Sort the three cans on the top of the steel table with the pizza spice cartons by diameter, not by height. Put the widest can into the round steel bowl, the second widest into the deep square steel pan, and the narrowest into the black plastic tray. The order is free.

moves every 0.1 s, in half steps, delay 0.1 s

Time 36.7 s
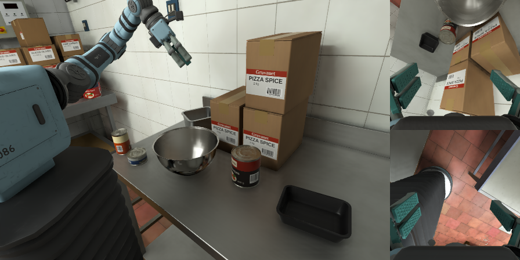C526 R429562267500600500476500403120e381470255 L493528430557581483503518598120e420512472

hold
L508504491491498504500
L521512475477492507500
L530520464467490510500
L535522460462488511500
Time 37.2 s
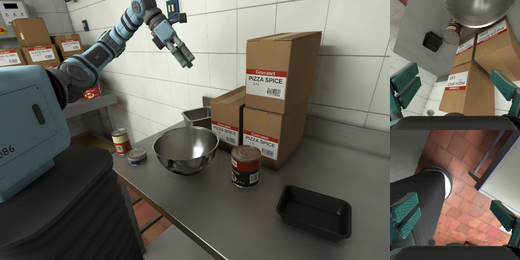C526 R429562267500600500476500403120e381470256 L497531426554580475498531595120e421509471

L535520463462488511500
L535520463462486511500
L534520462464486512500
L533522464464486512500
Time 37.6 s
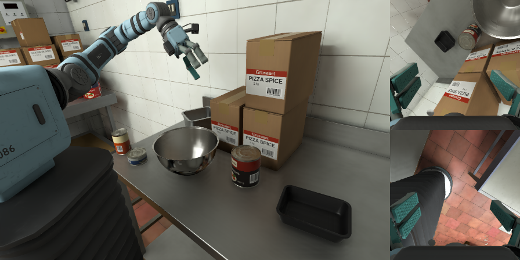C526 R430562267500600500476500403120e381470256 L505536418549576458484556581120e424506469

L535526463462486511500
L536526466463486510500
L535530468464484512500
L532532468464484512500
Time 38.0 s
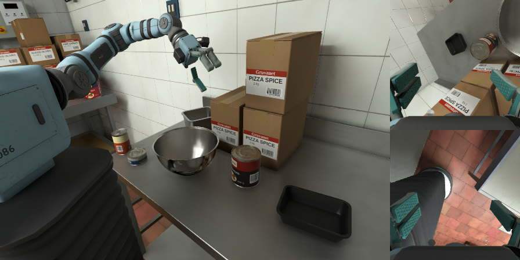C526 R430562267500600500476500403120e381470256 L511541412548569446472571565120e428504468

L531536470464484512500
L530538472465484511500
L527544472465480511500
L524546477465480511500
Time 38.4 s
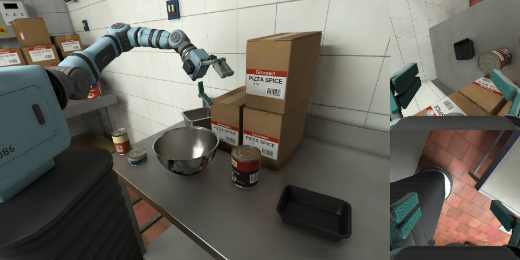C526 R430562267500600500476500403120e381470256 L518551405550556435458582538120e434506466

L520548480466478509500
L517548485469476508500
L512548489471474508500
L509546494471472508500
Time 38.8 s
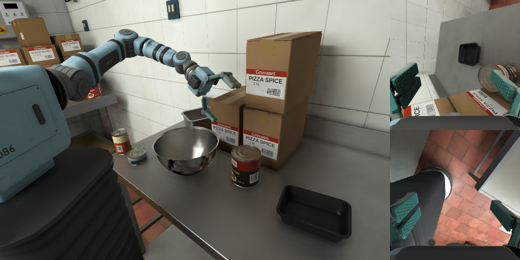C526 R430562267500600500476500403120e381470255 L520559403557546432450585515120e437512467

L506544499474468507500
L502540504476466508500
L500532507480466509500
L498526511482464510500e482554513
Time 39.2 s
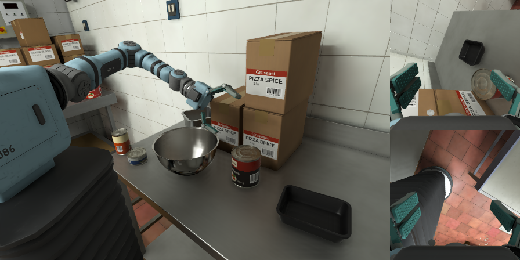C526 R430562267500600500476500403120e381470256 L521568403570538440445582487120e435523470

L496520514486466515500e480558509
L498522515485468519500e476580508
L498518511486470522500e478596500
L497518508487472525500
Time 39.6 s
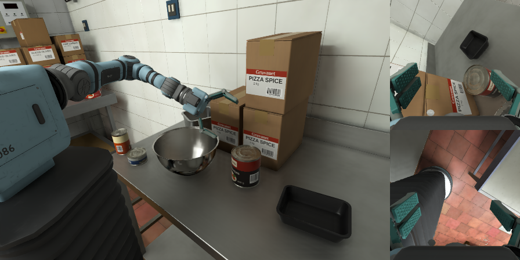C526 R429562267500600500476500403120e381470255 L521572406579540453442573465120e430539471

L498516506487474527500
L501518506488474530500
L503516502488476530500
L506516502486478529500
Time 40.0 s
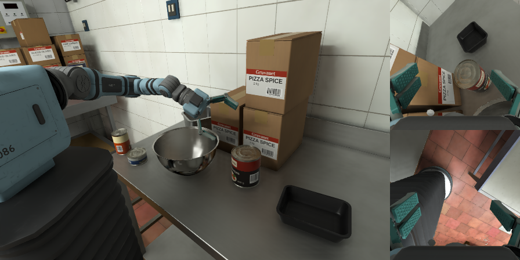C526 R429562267500600500476500403120e381470255 L521575407577552463436556447120e431556466

L507516504486476529500
L507516504488476530500
L507516504488476530500
L508518503490474531500
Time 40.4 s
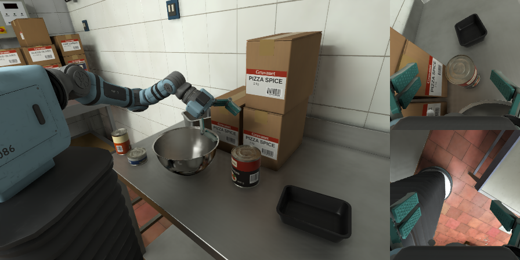C526 R429562267500600500476500403120e381470256 L522578407570564468436536432120e438567457

L506518502491474530500
L506518502491474530500
L508520503491472530500
L509520501492472528500
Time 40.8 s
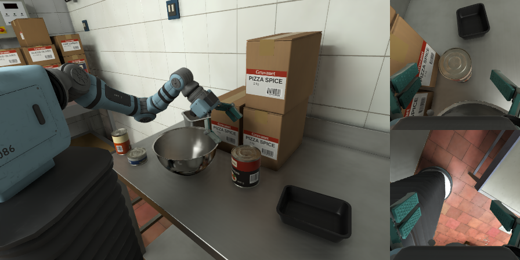C526 R430562267500600500476500403120e381470256 L524583408558577475446515417120e447573446

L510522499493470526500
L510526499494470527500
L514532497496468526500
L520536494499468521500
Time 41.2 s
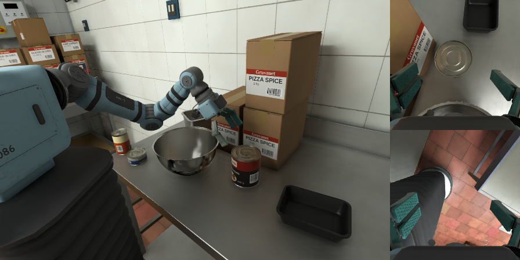C526 R430562267500600500476500403120e381470256 L527589407548586482463501407120e454576435

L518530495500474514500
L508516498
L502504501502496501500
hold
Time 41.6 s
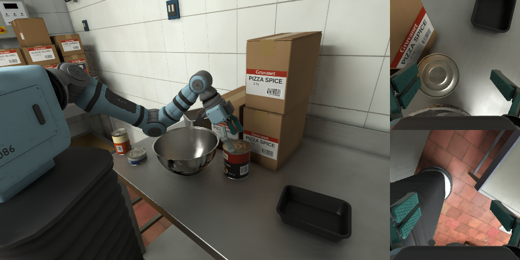C526 R430562267500600500476500403120e381470256 L528592406545588486470500404120e457578428

hold
L494500513
L486502529
L482506543
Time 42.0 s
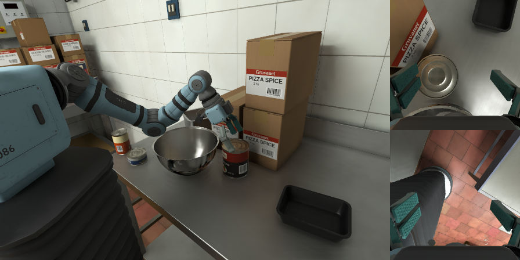C526 R430562267500600500476500403120e381470255 L527592409545588486471500404120e456577431

L480510549
L487520542
L500534526
L512546510500502500500
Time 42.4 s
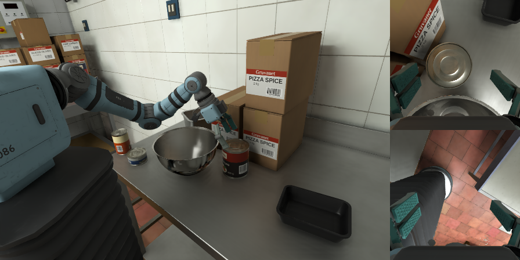C526 R429562268500600500476500403120e381470255 L525596417545588486470500405120e450576440

L520548499
L521546492
L523544491
L519538493
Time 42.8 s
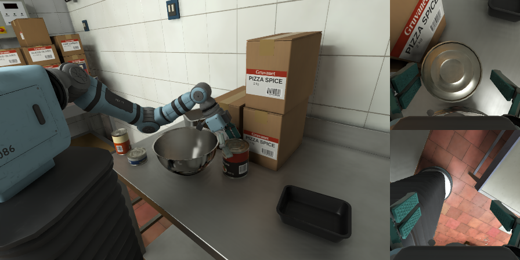C526 R430562267500600500476500403120e381470255 L530607416544588485469500405120e450580436

L515528495501498498467
L509516496
L505508496500500500500
L501502498
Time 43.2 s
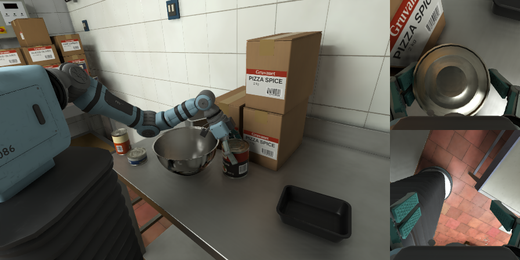C526 R430562267500600500476500403120e381470255 L531610416545588486470500405100e450581433

hold
hold
R501498498 L499502497
R500490500e500490500 L499494497e498492499
R500476500e500474500 L499478497e498476499
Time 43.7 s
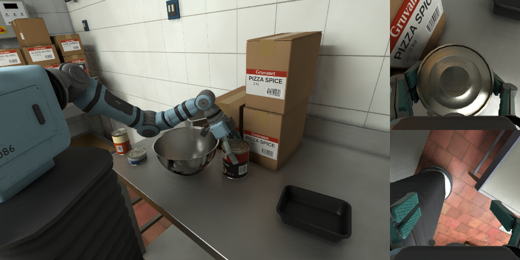C526 R430561267500600500476500403120e381470256 L531610416545588486470500405099e450581433

R500458500e500460500 L501456498e500458500
R497446498e496450502 L498436499e503448502
R494444498e498450503 L496430500e504446505
R494450498e499452502 L494436498e502450504
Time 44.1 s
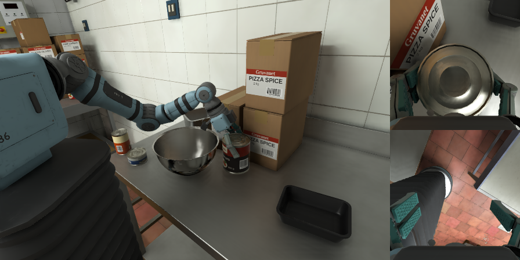C526 R430551267500600500476500403120e380460256 L532600415544588486470500405099e451571433

R497456498e502456501 L496446500e501454503
R498458499e501456498 L498450499e499456502
R498460499e504458498 L498456499e499456502
R498462499e504458498 L498456499e498456499
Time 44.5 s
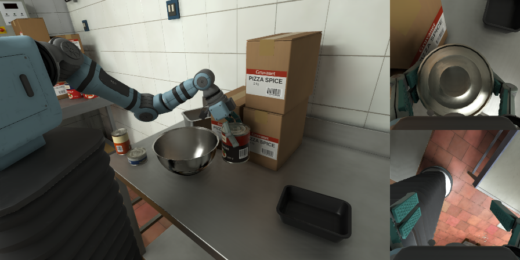C526 R430542267500600500476500403120e380451256 L532590416545588486470500405099e451562433

R497470498e507460493 L496462500e496460500
R496484500e507476493 L496478500e497476498
hold
hold
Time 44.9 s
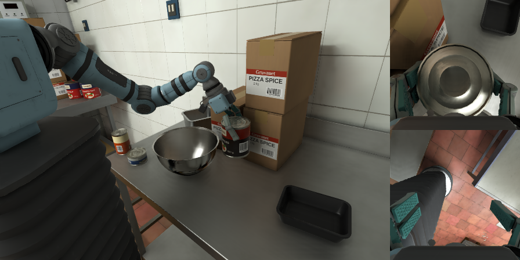C526 R430538267500600500476500403120e382446255 L531586415544588486470500405099e450557433

hold
hold
L497472501498494492500
L496454500496486483500
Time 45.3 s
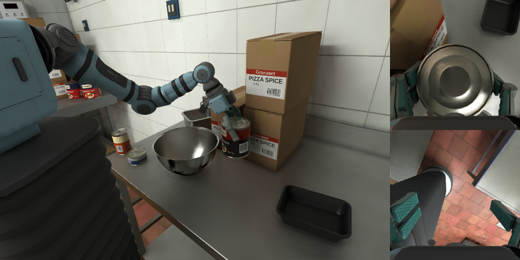C526 R430538268500600500476500403120e381446255 L532584416548587487473500404099e450557434

L492440502495480478500
L486438503493474477500
L473434504495470478500
L461436509497468482500
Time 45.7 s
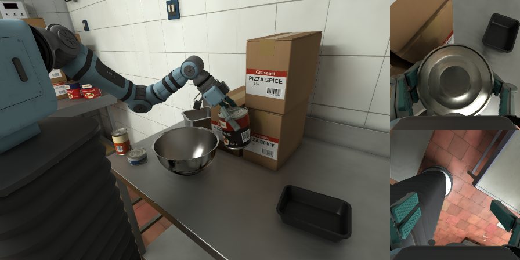C526 R430538267500600500476500403120e381446256 L529573416562578494490500401099e444557439

L443448516499466490500
L425462521499464497500
L415482526499466509500
L412498529498466515500
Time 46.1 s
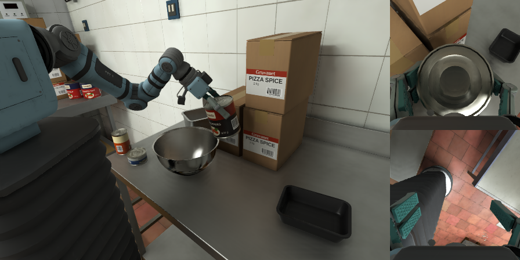C526 R430538267500600500476500403120e381446256 L515566420563577509514500401099e439556445

L411508531497466519500
L412514529496468521500
L411520528493468522500
L413520528494468520500
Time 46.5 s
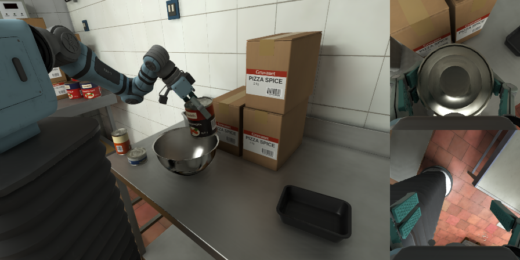C526 R430538267500600500476500403120e381446256 L497570426549585519537499407099e434550454

L422518521496470514500
L435514516499476509500
L460508507500486504500
hold
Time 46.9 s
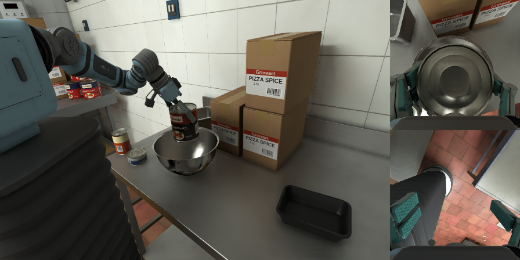C526 R430538268500600500476500403120e381446256 L484573429541588524552500414099e429545460

hold
hold
L498518499
L498544499
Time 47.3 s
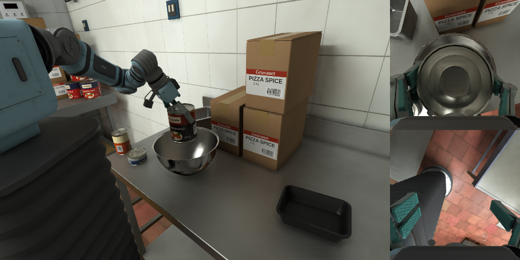C526 R430538267500600500476500403120e381446256 L485575429540588524552500414099e428546460

L496568500
L495576497
L493578496
L493572496
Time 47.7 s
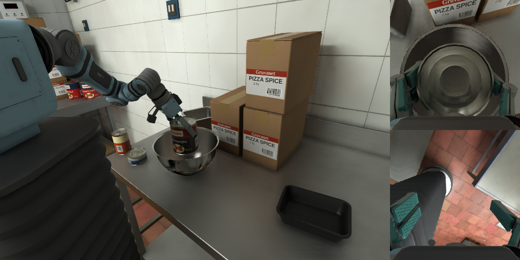C526 R430538268500600500476500403120e381446256 L485591429541588524552500414099e418558453

L495564497
L495556497
L495546497
L495534497
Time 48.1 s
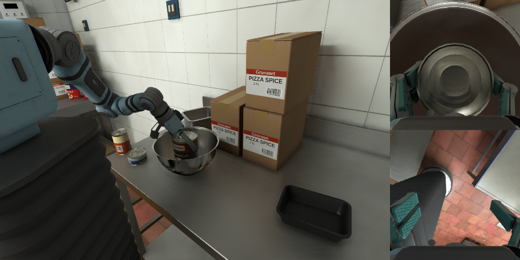C526 R430538268500600500476500403120e381446256 L485604429540588524552500414099e411564446

L497524498
L497516498
L497506498
L497504498500500500520
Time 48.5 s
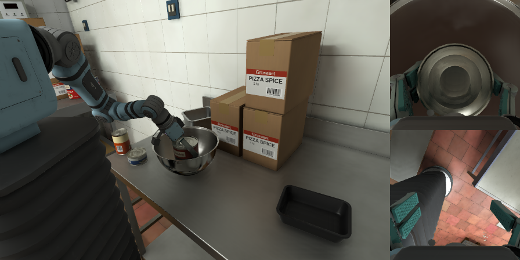C526 R430538267500600500476500403120e381446256 L484609429540588525552500414100e409566443

hold
hold
hold
hold
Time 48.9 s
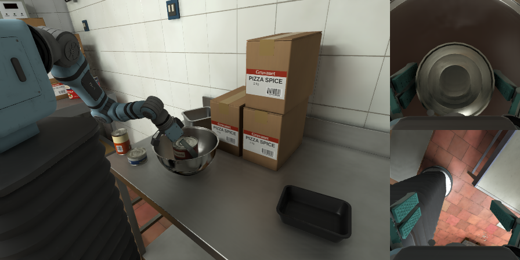C526 R429538267500600500476500403120e381446256 L484609429540588524552500414120e409566443

R500500500
hold
hold
L500474500
L499450502500498500500
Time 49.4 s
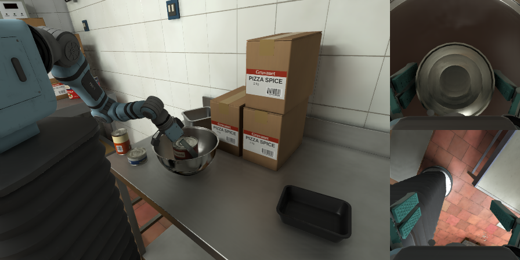C526 R429538267500600500476500403120e381446255 L484607429540588525552500414120e409566444

L497432505500494500500
L494430513501486498500
L486442526502476497500
L478458538505468496500
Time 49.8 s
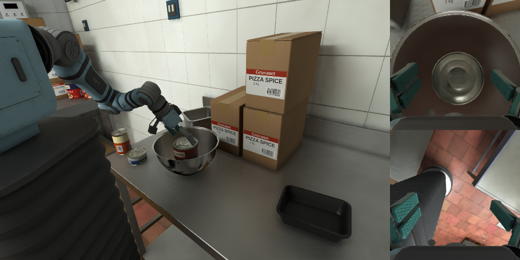C526 R430538267500600500476500403120e381446255 L482593432539587530562499421120e415559452

L469470549505462496500
L464478556505460496500
L460486560508462495500
L456490562510462495500
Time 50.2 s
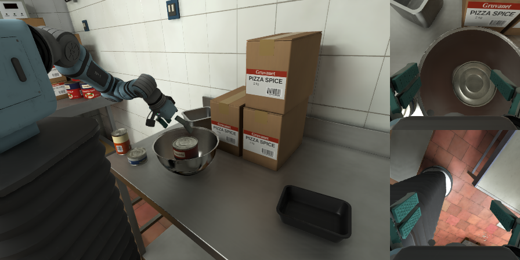C526 R429538267500600500476500403120e381446255 L475589443533584543580499440120e416548461

L451494561510462495500
L447498561510462495500
L442502558511462498500
L437506554513460499500
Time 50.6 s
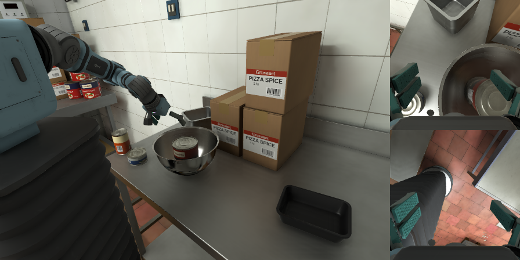C526 R429538267500600500476500403120e381446255 L464589455523579557593499464120e416533470

L429510547510460499500
L420516539507460500500
L408526525504460500500
L404536510501460503500
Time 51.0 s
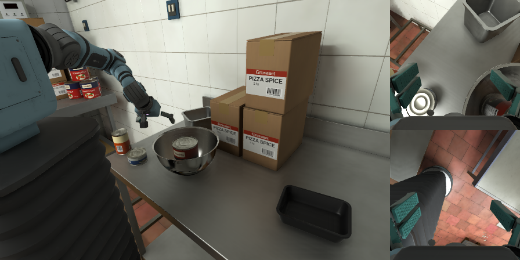C526 R430538267500600500476500403120e381446255 L447594461507577564599499490120e414527472

L404548491493464503500
L412554477489468502500
L429552469487474501500
L450546470490480501500
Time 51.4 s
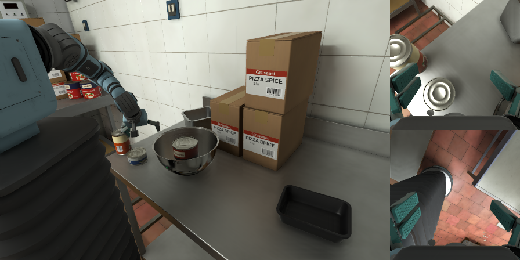C526 R429538267500600500476500403120e381446256 L433603457495580559600499509120e397539466

L474528481493490500500
hold
hold
hold
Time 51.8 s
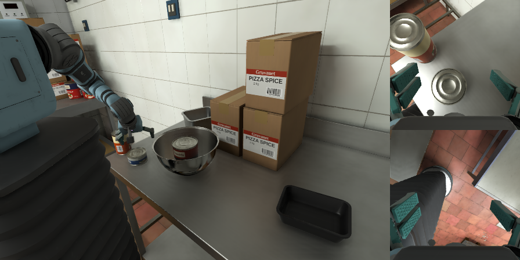C526 R429538267500600500476500403120e381446255 L429606455493582557599500513120e393543463

L494516491497496501500
L486534484494490501500
L481546478493486500500
L482548476492486497500
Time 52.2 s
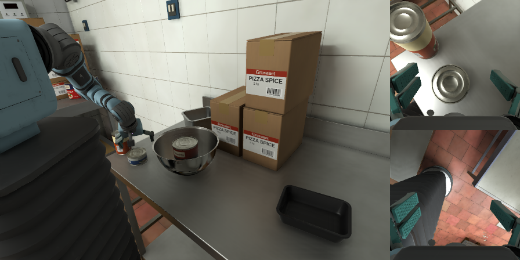C526 R429538267500600500476500403120e381446256 L427612453489584554598501519120e388549458

L488546478492488497500
L494540484492490497500
L498532489494492498500
L500522493497494498460
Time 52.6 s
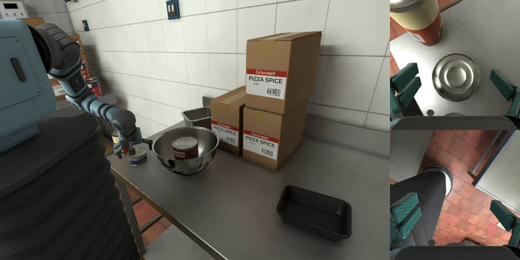C526 R429538267500600500476500403120e381446256 L425622449486586549596500527120e384555451

L500510496498498499460
L499506497498500499460
L501502498498500499468
hold
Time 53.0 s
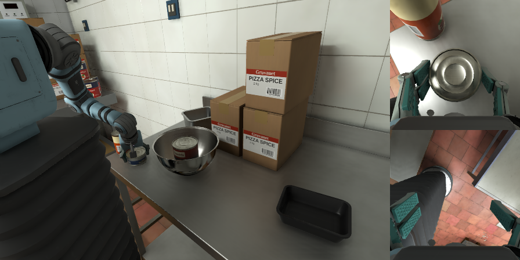C526 R429538267500600500476500403120e381446256 L426623448486587548596500528084e384556450

L500500500500500500500
hold
hold
L502482504
L507462507502500501500
